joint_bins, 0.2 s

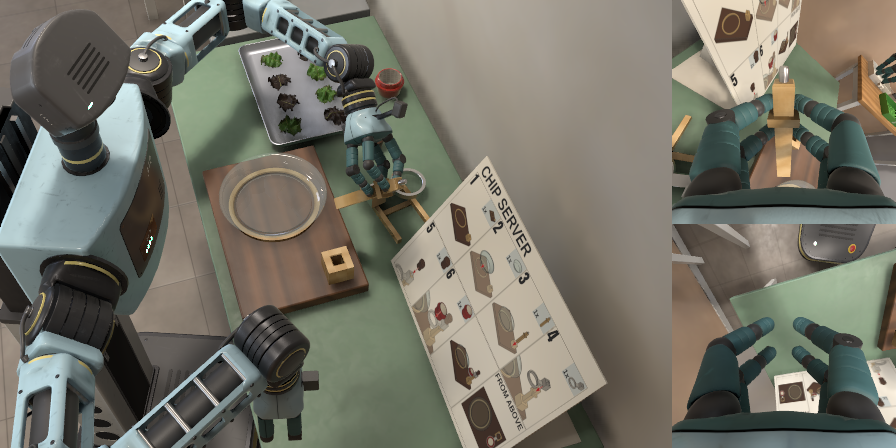R joints 142 77 -122 125 -70 99 130, 361 -299 201, 0 1 -100, -12 99 1, 18, tips 19 -17 131, 19 17 131, -19 17 131, -19 -17 131. L joints 80 71 -76 116 -62 44 -89, 491 122 197, 31 -78 -54, -63 -60 50, 13, tips 19 14 129, 19 -15 130, -19 -15 130, -19 15 129. Torso joints 667. Base. Camera 455 -683 1200, -3 58 -81, 100 6 1

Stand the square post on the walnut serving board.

128 128 128 128 128 128 128 42 128 128 128 128 128 128 128 128 128 128 128 128 105 137 138 146 151 97 71 0 128 128 128 128 128 128 128 128 128 128 128 128 128 128 128 128
